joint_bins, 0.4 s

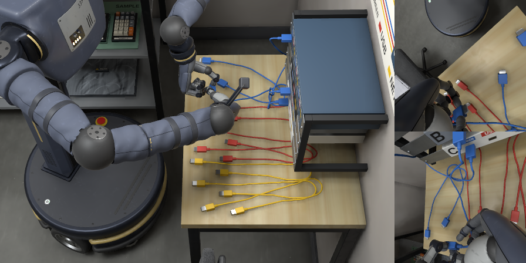R joints 93 23 -110 80 -37 53 -134, 477 56 103, -76 56 -33, 57 34 -75, 9, tips 15 30 124, 15 64 125, 6 43 75, -10 40 67, -22 39 60. L joints 97 28 -104 123 68 -76 -58, 468 73 95, 80 19 -57, 48 37 80, 7, tips 16 -32 106, 20 -62 107, 6 -45 63, -10 -43 56, -22 -42 51. Torso joints 646. Camera 886 -827 1394, -26 49 -84, 90 43 -3

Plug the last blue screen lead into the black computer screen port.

128 128 127 133 126 123 132 1 128 131 128 129 125 128 128 128 128 128 128 128 128 128 128 128 128 128 128 128 128 128 0 128 128 128 128 128 128 128 128 128 128 128 128 128 128 128 128
